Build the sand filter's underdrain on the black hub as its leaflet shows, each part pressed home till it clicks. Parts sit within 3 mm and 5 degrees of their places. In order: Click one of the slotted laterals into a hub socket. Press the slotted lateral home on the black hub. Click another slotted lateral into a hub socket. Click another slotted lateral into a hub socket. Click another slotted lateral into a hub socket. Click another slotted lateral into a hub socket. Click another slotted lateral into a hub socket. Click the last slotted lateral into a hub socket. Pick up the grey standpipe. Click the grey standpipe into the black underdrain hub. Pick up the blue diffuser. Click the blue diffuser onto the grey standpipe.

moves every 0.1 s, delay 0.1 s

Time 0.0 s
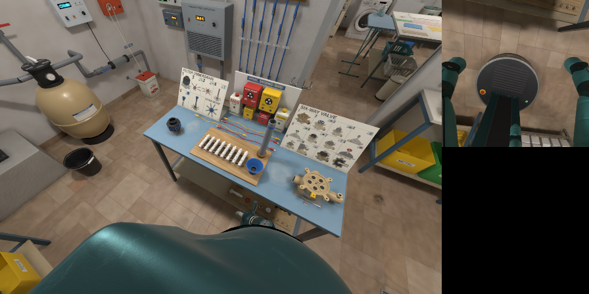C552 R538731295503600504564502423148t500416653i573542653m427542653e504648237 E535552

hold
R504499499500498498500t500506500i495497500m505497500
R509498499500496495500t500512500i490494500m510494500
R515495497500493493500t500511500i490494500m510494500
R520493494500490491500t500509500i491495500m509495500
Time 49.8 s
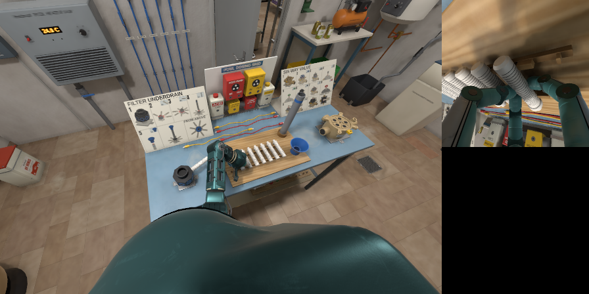C555 R530687359532584544419499559011t500493646i524514653m494504647e497641278 E474555

R500485500
R499482500
R500483500
R500489501
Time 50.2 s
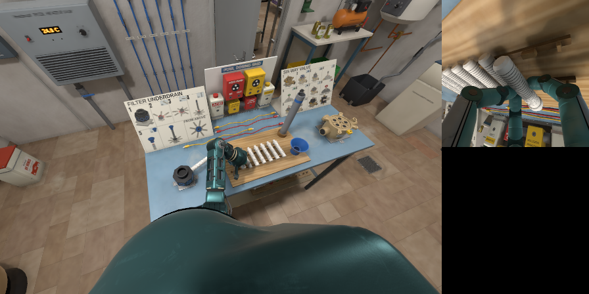C555 R530680359532584544419500559011t500493646i524514653m494504647e497640279 E474555

hold
hold
hold
R498492504503503502500
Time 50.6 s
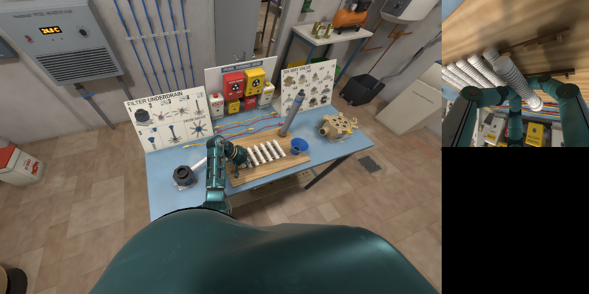C555 R530679359532584544419500559011t500493646i524514653m494504647e497640279 E474555

R496485509506505505500
R494485515509507508500
R493491518511510511500
R491494520512511512500
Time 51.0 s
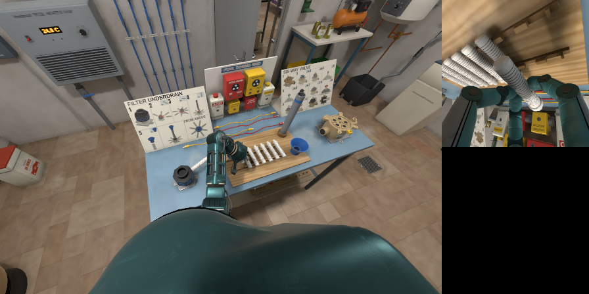C555 R528674364529582549425487565011t500493646i524514653m494504647e497639282 E474555

R491496519511511512500
R490497519510512513500
R489497517510512513500
R489498516509512513500
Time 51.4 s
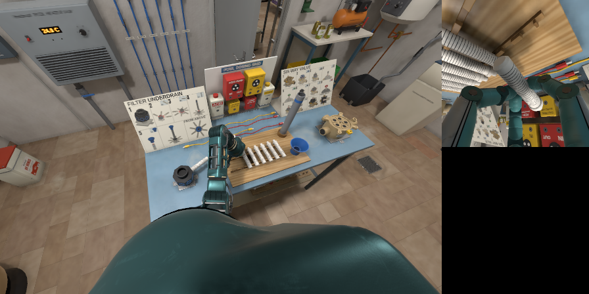C555 R523672373523578559444461573011t500493646i524514653m494504647e498636288 E474555

R489500515508512513500
R488501515507513513500
R486502513506513514500
R485502511505513514500
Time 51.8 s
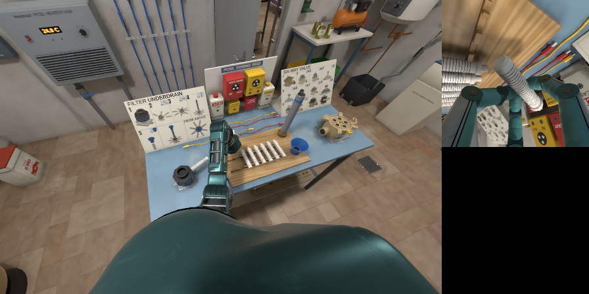C555 R519672378521575562464446576011t500493646i524514653m494504647e498634291 E474555

R485502510504514514500
R485503509503514514500
R484503508503514514500
R484504506502514514500
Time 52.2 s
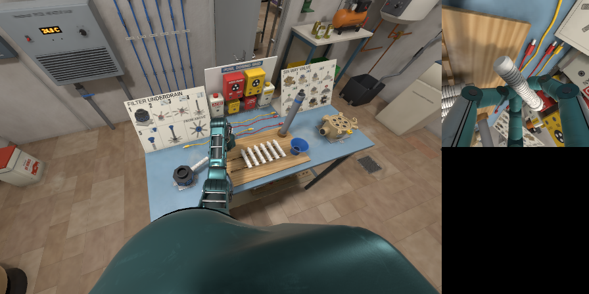C555 R513673383518576563492437578011t500493646i524514653m494504647e498631295 E474555

R484504506501514514500
R484504505500515513500
R484503503500515513500
R483503502499515513500
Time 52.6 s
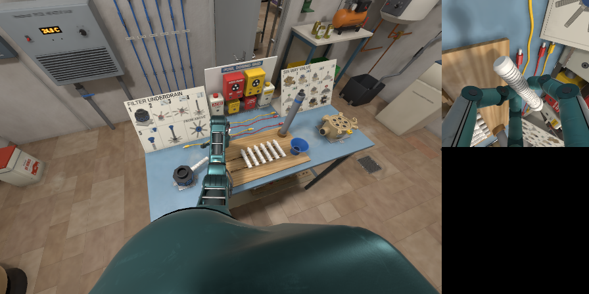C555 R506675385517578560521438575011t500493646i524514653m494504647e498628298 E474555

R484503502499515513500
R484502502499515512500
R485501501498516512500
R486501501497516512500
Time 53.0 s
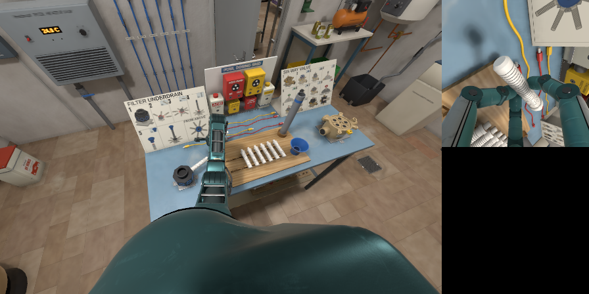C555 R499676385516582555548445568011t500493646i524514653m494504647e497627300 E474555

R486501501497516512500
R486500501497516512500
R486499501497516511500
R487498500497516511500
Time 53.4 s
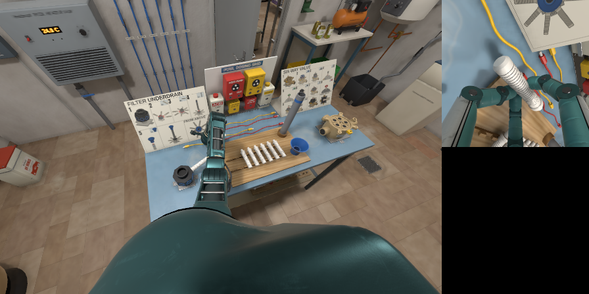C555 R493677386514587547572458556011t500493646i524514653m494504647e497625302 E474555

R487498499496516511500
R487498499496516511500
R487498500496516511500
R487498500495516511500
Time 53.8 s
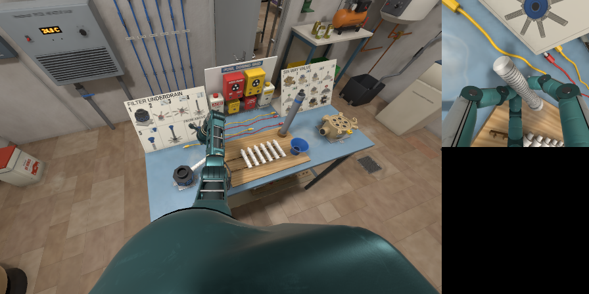C555 R487676385510591539588473538011t500493646i524514653m494504647e497623303 E474555

R487497499494516511500
R487497498494515511500
R487497498494515510500
R487497498493515510500
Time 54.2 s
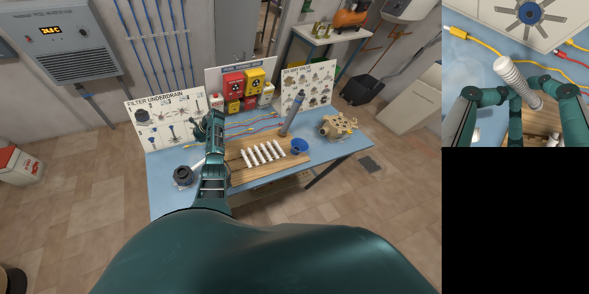C555 R482675385504595530598491518011t500493646i524514653m494504647e497622305 E474555

R487498498493515511500
R487498498493515511500
R487498497492515510500
R487497497491515510500
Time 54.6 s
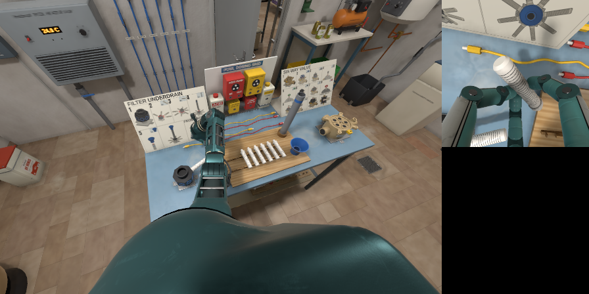C555 R476674383494598519600506496011t500493646i524514653m494504647e497621305 E474555

R487498497491515510500
R488499496491514510500
R488499496490514510500
R488500496489514509500
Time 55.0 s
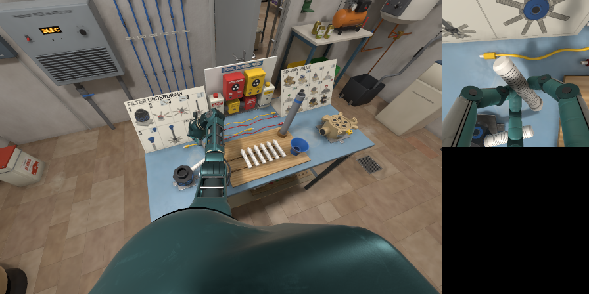C555 R470674382483598508595518473011t500493646i524514653m494504647e497621306 E474555

R489501495489514509500
R489502494488513509500
R490502494488513509500
R490502495488514508500
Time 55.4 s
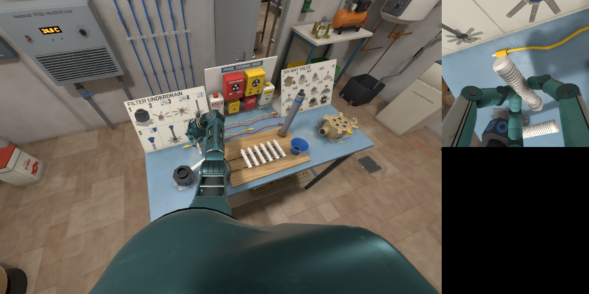C555 R465674379471595496584524452011t500493646i524514653m494504647e497620307 E474555

R491504494487514507500
R491505493487513507500
R491505493487512507500
R492506492486513507500
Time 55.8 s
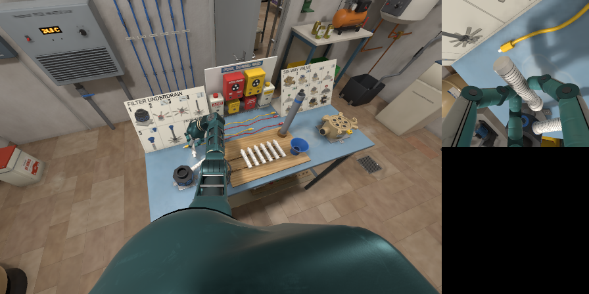C555 R460676376457589484569520430011t500493646i524514653m494504647e497619307 E474555

R493506492486513506500
R494508491487512505500
R494508490488510504500
R495506488490508504500
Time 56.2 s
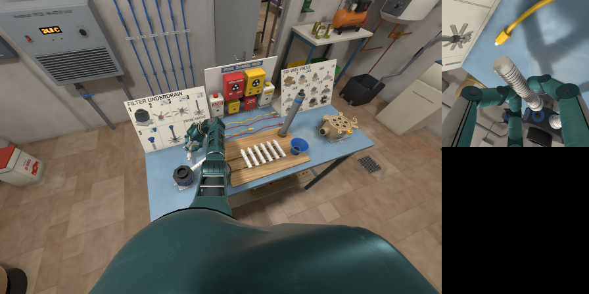C555 R457678372447581475554510416011t500493646i524514653m494504647e497620306 E474555

R496505487493506502500
R498503489
R499500493499501500500
R500499496
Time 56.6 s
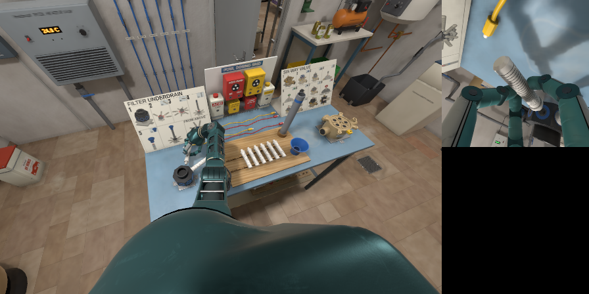C555 R456680368444578474549506413011t500493646i524514653m494504647e497624302 E474555

R500500497
R500501498
hold
hold
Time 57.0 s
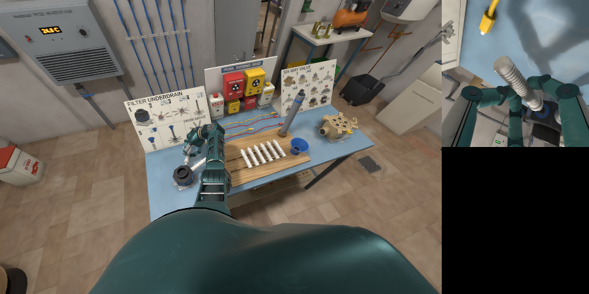C555 R456680367444578473549505413011t500493646i524514653m494504647e497625301 E474555

R500499500
hold
hold
R500500495
R500500491
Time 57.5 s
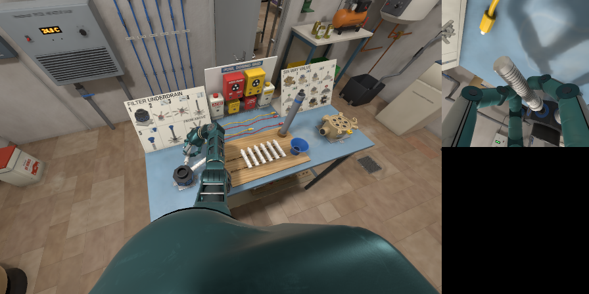C555 R456680367444578473549505413011t500493646i524514653m494504647e497625301 E474555

R500500490
R499499491
R499500490
R499500489
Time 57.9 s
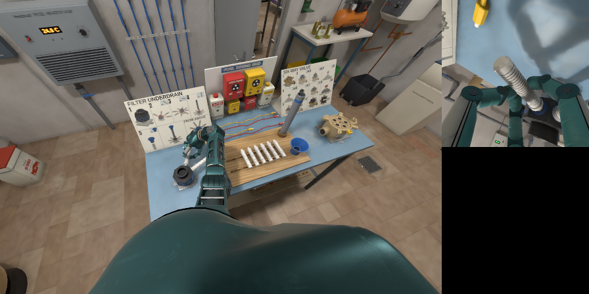C555 R456680363444578474549506413011t500493646i524514653m494504647e497630296 E474555

R499500489
R500499489
R500500489
R499501487
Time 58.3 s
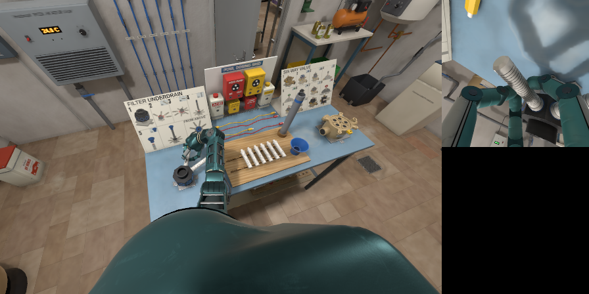C555 R456679359444579475548507413010t500494646i524514653m494503647e497633291 E474555

R499501485
R499501485
R499501485
hold
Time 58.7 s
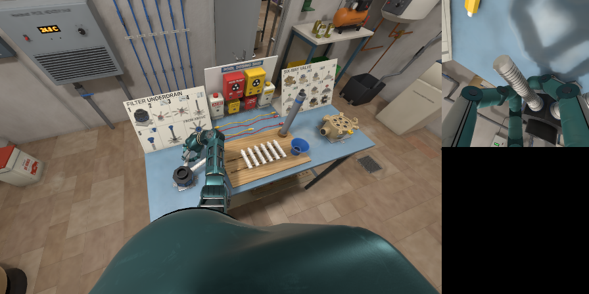C555 R456679357444579476548507413010t500494646i524514653m495503647e497634289 E474555

R500501490
R500501495
R500500500
R501500504t500517488
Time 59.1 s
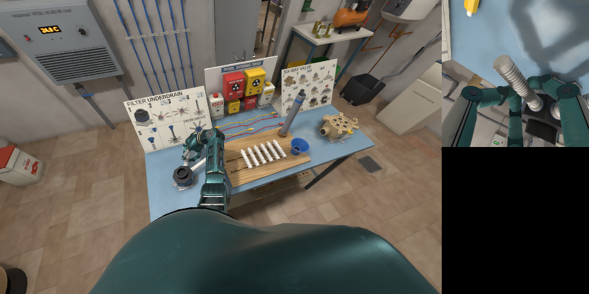C555 R455679359444579474549506413010t500494646i524514653m494503647e497632292 E474555

hold
hold
R500500503
hold
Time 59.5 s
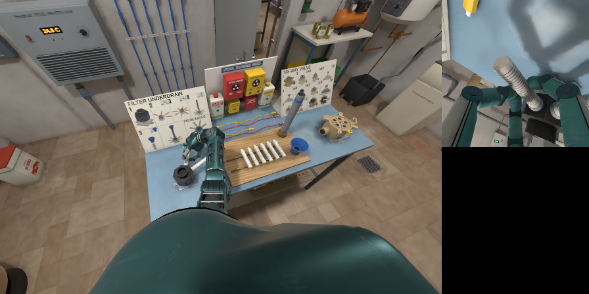C555 R455680360444578473549505413010t500494646i524514653m494503647e497631294 E474555

R501500503t500516488i457475467m526485476
R500500501t500508494i465480477m517490485
R500500500t500490503i485491493m497502500
R501500499t500478506i500500499m482511505
R502501499t500475507i502501500m478513506
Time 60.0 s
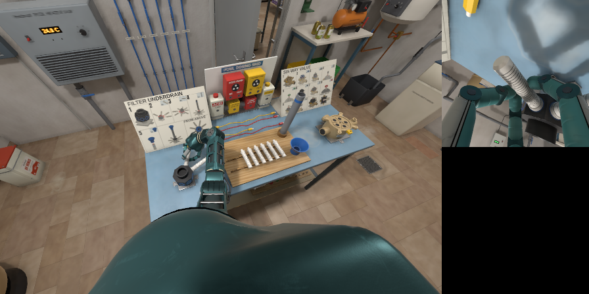C555 R456680359444578473549505413019t500485648i524514653m490506648e497632293 E474555

Rt500479505i503502499m478513505
Rt500493501m491505501
Rt500501500i501501500m499501500
hold
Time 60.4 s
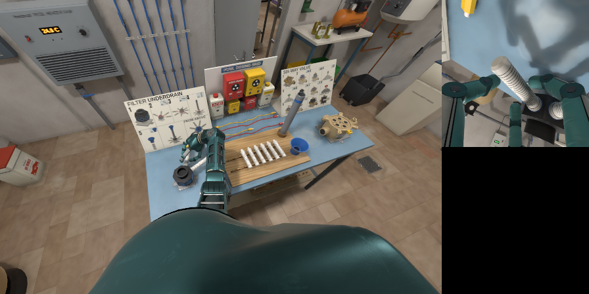C555 R456680359444578473549505413047t500468653i527515652m472516653e497632294 E474555

R501499501m502499500
R507491504
R514483506501499500500
R516482508505496498500i499500500
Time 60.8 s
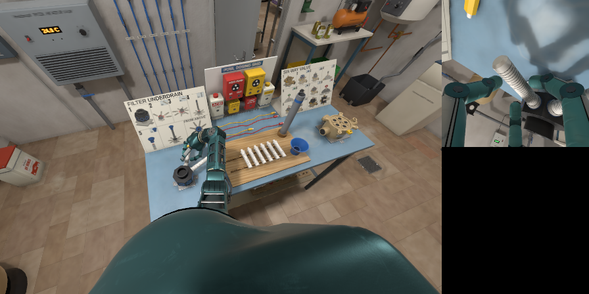C555 R458677360444578474549506413044t500470653i527516653m473515652e497631294 E474555

R514486509510492495500
R512490510513489493500
R510493509513488492500
R509495508513487492500
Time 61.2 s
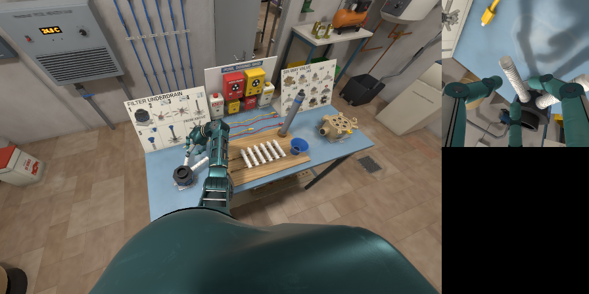C555 R464672364453586479560514421044t500470653i526515653m474515652e499630296 E474555

R508496508513487492500
R509497509513487492500
R509497509513488492500
R509497509513488492500
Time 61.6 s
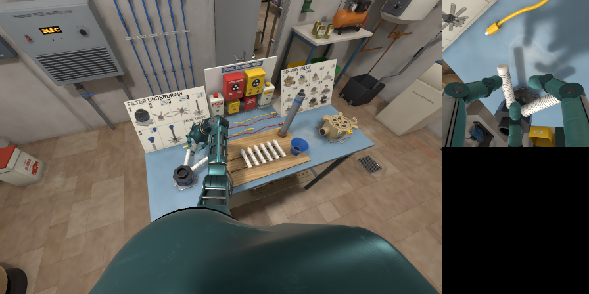C555 R468671368466594489575519437044t500470653i526515653m474515652e498628298 E474555

R508498508513487492500
R509498508512487492500
R510498508511487491500
R510498508511487490500
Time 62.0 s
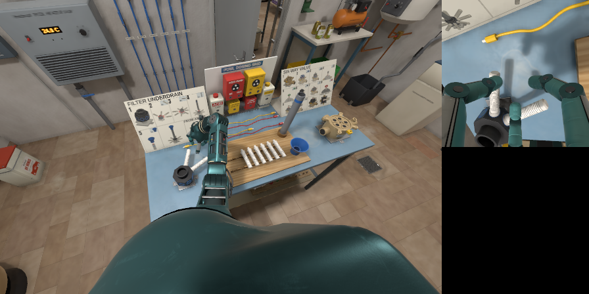C555 R472670372479598501587520456044t500470653i526515653m474515652e498628298 E474555

R510498508511486490500
R511499507510486491500
R511499507510486491500
R512500506509486490500
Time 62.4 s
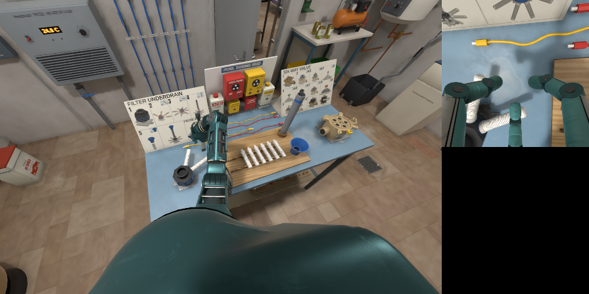C555 R478669376492598516597511479044t500470653i526515653m474515652e498628299 E474555

R512500506509485490500
R512500506508485490500
R512501505508485489500
R512502504507485489500
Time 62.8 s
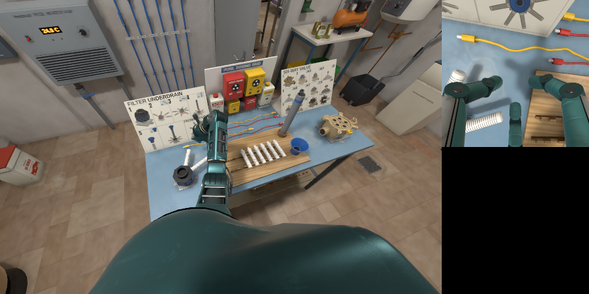C555 R482669379501597526600499499044t500470653i526515653m474515652e498627299 E474555

R512502503506485489500
R513502503506485489500
R513502503506485489500
R513502502505484489500
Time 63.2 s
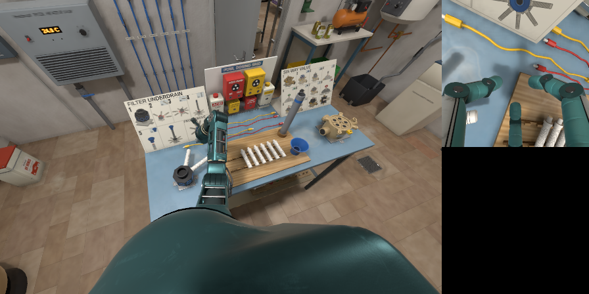C555 R488670380510593536596482520044t500470653i526515653m474515652e498628299 E474555

R513502502504484489500
R512503501504484489500
R512504500503484489500
R512504500503484489500
